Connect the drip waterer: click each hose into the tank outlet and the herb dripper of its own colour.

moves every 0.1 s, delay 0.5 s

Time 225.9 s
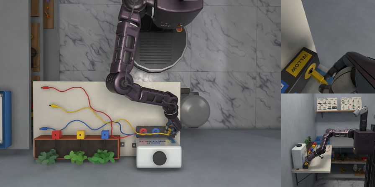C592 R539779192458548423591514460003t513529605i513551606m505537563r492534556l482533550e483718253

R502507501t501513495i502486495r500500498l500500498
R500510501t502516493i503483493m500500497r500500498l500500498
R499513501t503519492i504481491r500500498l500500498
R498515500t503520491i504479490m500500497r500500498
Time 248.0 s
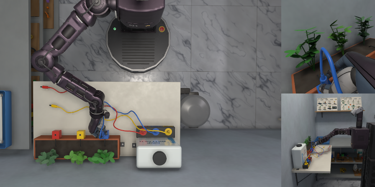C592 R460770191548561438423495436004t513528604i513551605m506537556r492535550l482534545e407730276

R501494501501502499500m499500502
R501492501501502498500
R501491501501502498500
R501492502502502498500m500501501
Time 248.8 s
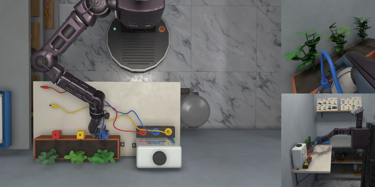C592 R460768192548561437422497438012t513522604i513556605m505536561r492534555l482533550e407729276

hold
hold
Rt500504500i500496500
R501499502
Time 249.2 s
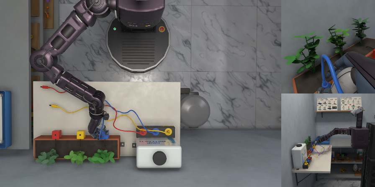C592 R460766192548561437421500439012t513522604i513556605m505537562r492534555l482533550e407728276

Ri500495500
Rt500503500i500495500
Ri501495500
Rt500503500
Rt500503501i500498500
R501500501t500503501
R501501500t500502499i500496499
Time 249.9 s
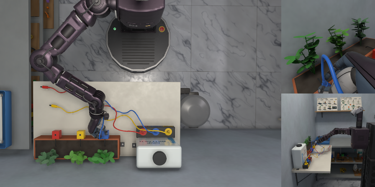C592 R460766192548561437421500439007t513525604i513552605m505537562r492534555l482533550e407728276

R501504499t500502500i500499500
R501506500t500502500e501500499
R501509501t499503500
R501511501
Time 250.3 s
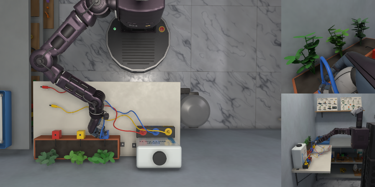C592 R460766192548561437421500439002t513528604i514548606m505537562r492534555l482533550e407728276

R501514500t498503499
R501516500
R502517500t496504499
Ri499499499
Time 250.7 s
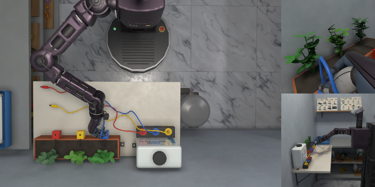C592 R459766192548561437421499439000t514529605i514547606m505537562r492534555l482533550e407728276

R501511498i500496498
Rt490503499i501494498
Rt489503499
Rt488504498
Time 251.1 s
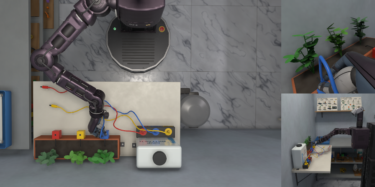C592 R459767192548560436421499439000t515530605i514548606m505537562r492534555l482533550e407729276

R501507498t492509497i502489496m500499499r500500499l500500499
R501503498t492508498i501490497m500500497r500500498l500500498
R501500497
R501498498t493508498m500500497r500500498l500500498
R501498499
R501497499
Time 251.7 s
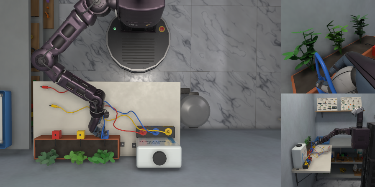C592 R460769193549560436421499439001t521531604i513551606m505537563r492534555l482533550e407730276

hold
Rm500500499r500500499l500501499
Rm500500498
Rm500500497r500500498l501501498
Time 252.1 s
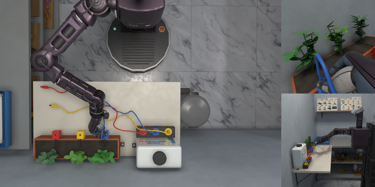C592 R460768192548561437421500439000t519531605i513551606m505537559r492534552l482533548e407729276

hold
Rl500500499
Rt496504498i501494498m500500501r500500501
Rt496497499i500501499m500501503l500500501
Rt496492500i500505500m500501504r500500502l501499505
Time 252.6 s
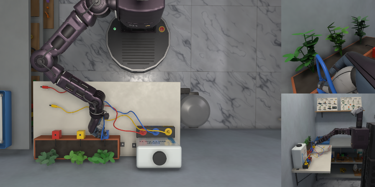C592 R459767192548561437421500439000t517531605i513550606m505537557r492534551l482533546e407728276

Rt496492500i500506500r500501503
R501500501t496493500m500500502
Rt498497500r500500502l500500501
hold
Rt500501500m500499501
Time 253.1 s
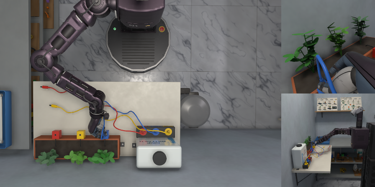C592 R459767192548561437421500439003t516529604i513551605m505538558r492534551l482533546e407728276

R501499501r500499501
R501498501
Rm500500501
hold
Rm500500501
hold
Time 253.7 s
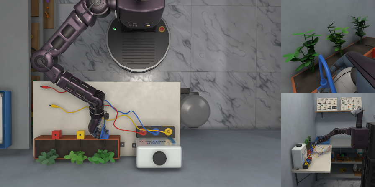C592 R460767192548561437421500439013t512522604i513556605m505537561r492534554l482533550e407728276

R501499500
R501498500
R502497500
R502496500
hold
R501498500
hold
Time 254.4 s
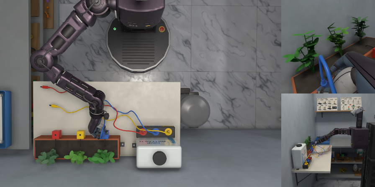C592 R459767192548561437421500439012t512523604i513557606m505537563r492534555l482533550e407728276

hold
hold
Rt501505500i500495500
R501499502
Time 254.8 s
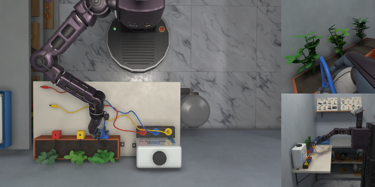C592 R460766192548561437421500439012t512523604i513557606m505537563r492534555l482533550e407728276

Ri500494500
Rt500504500i500494500
Rt500504500
Rt499502500i500498500
Rt500507498i501491497m500500499l500500499
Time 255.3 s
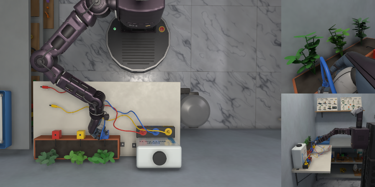C592 R460766192548561437421500439007t513526604i513553606m505537563r492534555l482533550e407728276

Rt501516494i503482493m500500497r500500498l500500498
Rt502517493i504481492
R501500501i503483493m500500497r500500497l501500498
R501501501t502515494i503484493m500500497l501501498
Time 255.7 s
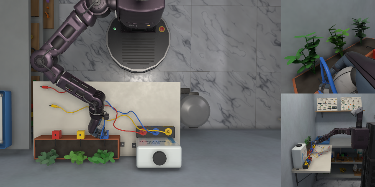C592 R460766192548561437421500439001t513530605i513549606m505537563r492534555l482533550e407728276

R501504500i503485494r500500498
R501506500t501513495i502486494m500500497r500500498l500500498
R501508501r500500498l500500498e501500499
R501510501t499512496i498487494m500500498r500500498
R501513500m500500498r500500498l500500498
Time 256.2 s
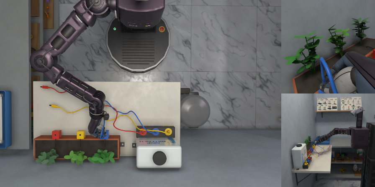C592 R460766192548561437421500439000t513531604i514546605m505537559r492534553l482533548e407728276

R500515500t499513496i501486494m500500498l500501498
R501518501t500515494i503485493r499501499
Ri502484493m500501498r499501499
Rm500501499l500501499
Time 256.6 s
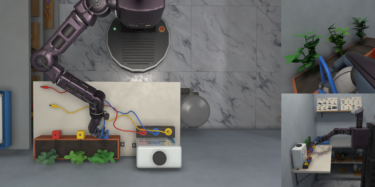C592 R460767192548561437421499439000t515531604i517546606m505537556r492534550l483533546e407728276

Rt500515494r500501499
Rt499516494i502483493
hold
R503515499
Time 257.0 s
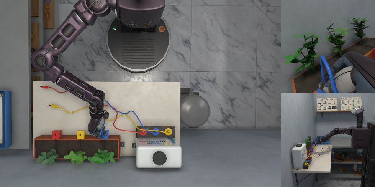C592 R459767192548559435421498439000t516532604i515545605m505537554r492534548l482534543e407729276

R504514497t498514495i501485494r500501499
R505515497t498511496i501488495
R504519498t498509497i500491496
R502519499t497507498i498492497r500501500
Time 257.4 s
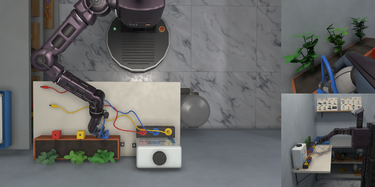C592 R459767192548559435420498439000t516532604i515545605m505538553r492535547l482535543e407729276

Rt497505498i499492497m500500501r500500501l500500501
R502516500t497509497i499488495
Ri500487495
Rt498512496i501485494
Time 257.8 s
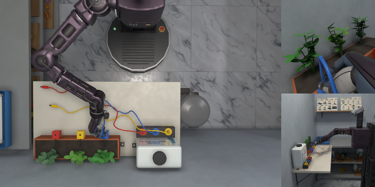C592 R460768192548560436421499439000t516531604i517546606m505538553r492536547l482535542e408729275

R502516501t499515495i503483493m500500499
R501511502
R501506502t499515494i503484493r500501499
R500502502l500500499
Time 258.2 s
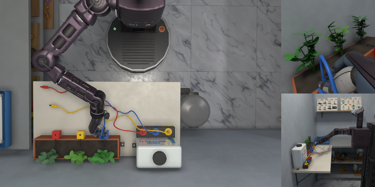C592 R460768191548559435421498439000t516532604i515547606m505538553r492536547l482535543e408730275

R500499503
R500497503
R500496503501500500500
hold
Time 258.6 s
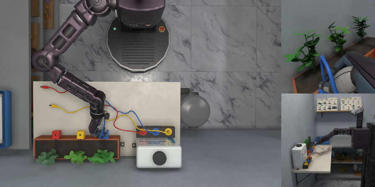C592 R460768191548560436421498439000t515532604i514545605m505538553r492536548l482535543e408729276

R500497502
hold
hold
R500498502t501513495i502485494m500500501r500499501l500500501
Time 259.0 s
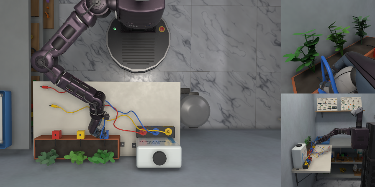C592 R460768191548561437421500439000t514532604i515546606m505538553r492537547l481535542e407728276

R500498503t500503498i500496497m500499504r500498502
R497494507t499492500i498507499m500500505r500499505l501499504
R492489511t499488501i496512500m500499507r500499505l501498504
R487484517500500501500t499488501i497511500m500499506
R483483520502499503500t500494500i498507500e484486518
R480488520505497508500t500498500i499502500m500500502r500500502l500500501e483484520
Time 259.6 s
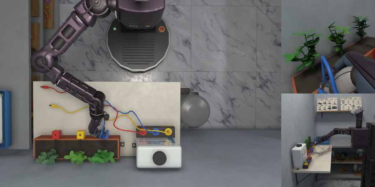C592 R460768191548562438421500439000t514532604i516546606m505538553r492536547l481535543e407728276

R477493519508495513500l500500501e484484520
R477499517509494515500i500499500l500500501e487489518
R478501514509495515500r500500501l500500501e490490514
R480504512509495515500l500500501
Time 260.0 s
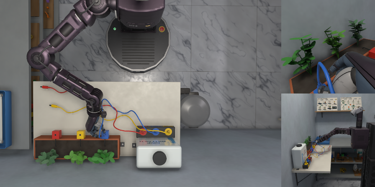C592 R456764195548562438421500439012t513522604i514556605m505537560r492535552l482533547e404726280

R481505511510495515500r500499501l500500501
R481505511510495515500l500500501
R481505511509494515500
R481506510509494515500
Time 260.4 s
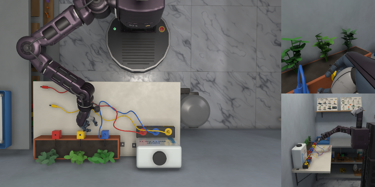C592 R447761203541574447425494434015t513520604i513559605m505536562r492535554l482533548e397720287

R481506509509495515500
R481506509509495515500
R481506509509495515500
R481506509509495515500
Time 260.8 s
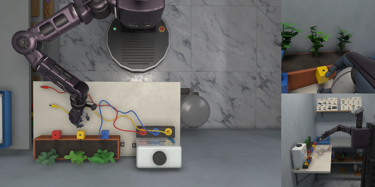C592 R437763209526588461432488428015t513520604i513558605m505536562r492534555l482533549e395718291

R481506508509495515500
R481507507509495515500
R480507507510495515500e500495501
R480507507510495515500
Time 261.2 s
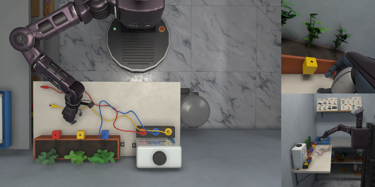C592 R428766213509596474442484420015t513520604i513558605m505536562r492534555l482533549e394716294

R481507507509494515500
R481508507509494516500
R480508506509495515500
R481508506509495515500
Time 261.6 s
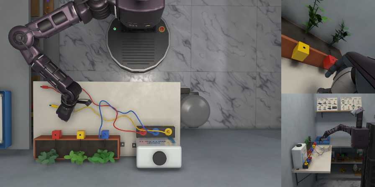C592 R419769217489599487451484414015t513520604i513558605m505536562r492534555l482533549e393716295

R482509506509495515500
R484511506509495515500
R485512505509495515500
R489515503509494515500
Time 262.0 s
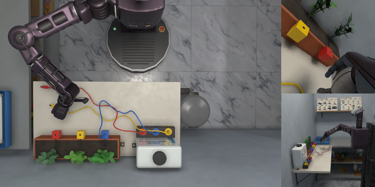C592 R410773220468595499462486408015t513520604i513558605m505536562r492534555l482533549e393715295

R494517502509495515500
R498516502507496512500
R501512501504497508500
R501506501
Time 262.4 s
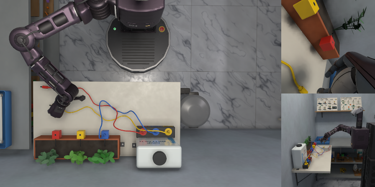C592 R401776223449585508471492405015t513520604i513558605m505536562r492534555l482533549e394716294

hold
R501499501500500500500
hold
hold
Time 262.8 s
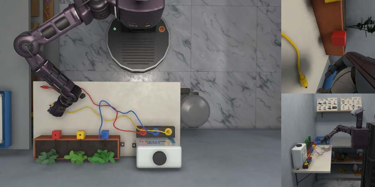C592 R397783224432572514479499402015t513520604i513558605m505536562r492534555l482533549e396719289

R499505500e501499498
R496512501500501500500
R493518501
R492520501500502500500
R493518502
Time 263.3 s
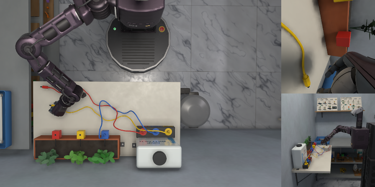C592 R397784224429569514481500402015t513520604i513558605m505536562r492534555l482533549e397719288

R496516502
R498511501
R499507501
hold
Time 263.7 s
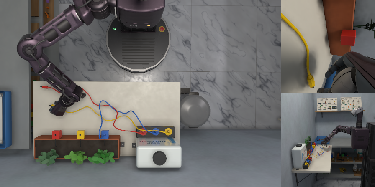C592 R395789224429569515480500402015t513520604i513558605m505536562r492534555l482533549e398720287

hold
hold
Rt500505500i500496500
hold
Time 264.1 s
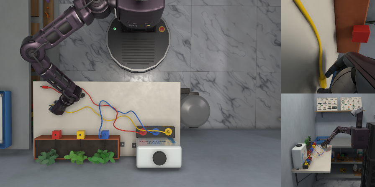C592 R392796224430569516478500402015t513520604i513558605m505536562r492534555l482533549e399724286

Rt500505500i500496500
Rt500504500i500495500
Rt500504500
Rt500504500i501495500
Rt500502499i500497499
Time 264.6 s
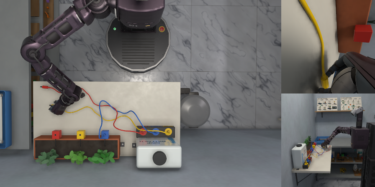C592 R392797224430569516478500402013t513521605i513557605m505536562r492534555l482533549e399724286

Rt500507497i501492497m500500499r500500499
Rt501513495i502487495m500500497r500500497l501500498
Rt501515495i502486495
Rm500500497
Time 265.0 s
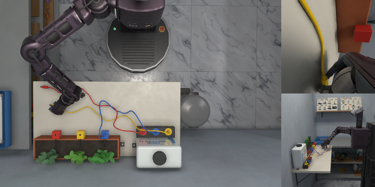C592 R392797224430569516478500402005t513527605i513552606m505537562r492534555l482533549e399724286

Rm500500497r500500498l500500498
Rr500500498
Rt502514495m500500497r500500498l500500498
Rr500500498l501501498
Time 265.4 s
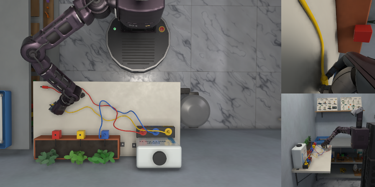C592 R392797224430569516478500402004t513528604i513550605m505537561r492534554l482533549e399724286

R501498500500500499500t502516494i503484494m500500497r500500498
R501493500498501497500t503520492i504481491l500501498
R501486500495503494500i504480491m500500498r499501498
R502478499493505490500t502521492m500501498
R503472498491506488500l500501499
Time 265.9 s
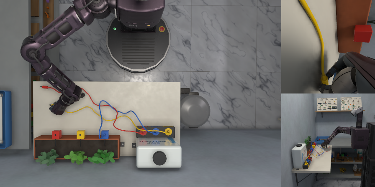C592 R392797224430569516478500402003t513528604i513550605m506537556r492533550l482533546e399724286

R503469498490507487500e489488518
R503470498490507486500e490489518
R503470498490507486500r500501499e492491518
R503471498490506487500e492493518
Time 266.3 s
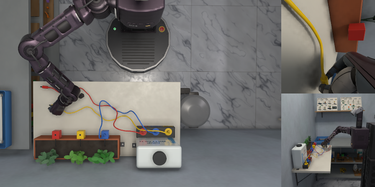C592 R392793224435574514476497403003t513528604i513550605m506537554r492534548l482534544e397723288

R504473497490506487500
R506474496490507486500
R508476495490507486500
R510479494490507486500
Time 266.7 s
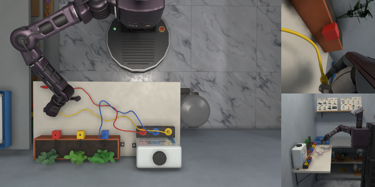C592 R394781223452587508465490407003t513528604i513550605m506538553r491534547l482535543e393719295

R511482493490507486500
R513483491490506486500
R515485489490506487500
R518488488490507487500
